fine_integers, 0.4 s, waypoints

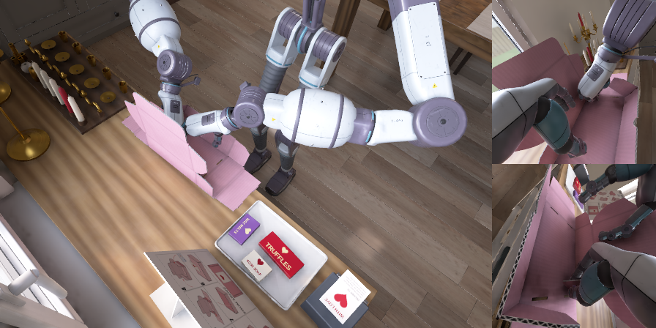R 596 -81 786, 44 -25 -86, 47 88 -2, 0, tips 19 45 153, 28 62 154, 6 64 152. L 555 63 869, 3 -17 -99, -74 65 -13, 80, tips 21 -8 154, 30 -108 155, 6 -109 154. Camera 956 563 1720, -44 -34 -83, -68 73 6
59580,-8150,78550,6235,25542,-1951,0,1898,4492,15259,2817,6197,15356,578,6390,15246,55527,6330,86901,12623,-28181,2583,8045,2086,-753,15355,2981,-10809,15474,602,-10867,15440

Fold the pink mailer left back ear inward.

59475,-8525,77112,6209,25618,-2172,0,2427,6791,14451,2865,4851,14775,604,6084,15085,59153,6922,88933,17553,-25786,3251,8098,2096,-766,15358,2979,-10831,15474,601,-11015,15470
